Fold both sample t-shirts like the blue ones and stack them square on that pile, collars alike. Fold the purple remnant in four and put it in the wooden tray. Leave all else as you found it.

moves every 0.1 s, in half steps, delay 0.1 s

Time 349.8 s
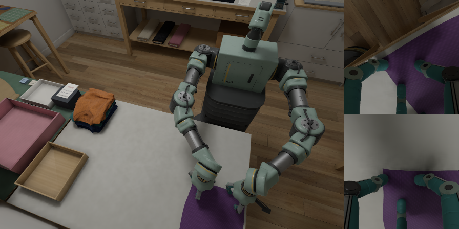C555 R528716299499600497566498425051t500465647i529517647m471517646e508649367 L567716286499600497469497405051t500534647i529483647m471483647e623648330

R507500526504500500500t500501500i504500500 L509498526504500498500
R506500522504500500500 L506498522
R504500516 L504498516502500500500
Lm499499501
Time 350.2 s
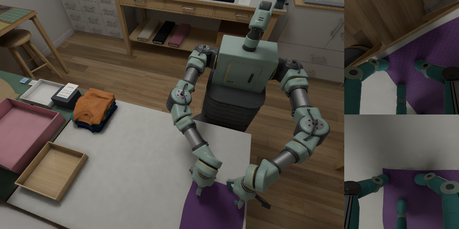C555 R529716302500600500566500425052t500466647i530517646m471517646e505647369 L568716290500600499469499405052t500534647i530483646m471483646e626647330

R502500506 L502498504
Ri501501501
Lm499499500
Rt500502500i499500501m502499500 Lt500498500i498501500m501501500
Rt500506498i493497498m507496498 Lt500494499i494503499m507504498
R502500502t500514496i483491494m517490494 L498500502t500488496i486508495m515509494
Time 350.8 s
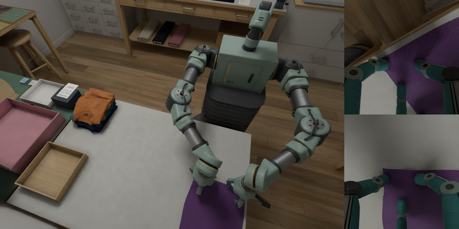C555 R529716303500600500566500425050t500467646i530516647m472516646e504647369 L568716290500600500469500405050t500533647i529484646m471483647e627647329

R502500502500500500500t500522491i472484486m527484486 Lt500480492i476514489m525515488
R504498502t500525489i470483482m529483482 L496498504t500478491i474515486m526515486
R504498502498500498500t500492505i509506506m490506506 Lt500486495i484509492m516509492
Rt500485508i516510511m483511511 L498496506500500502500t500512507i515491509m485491510
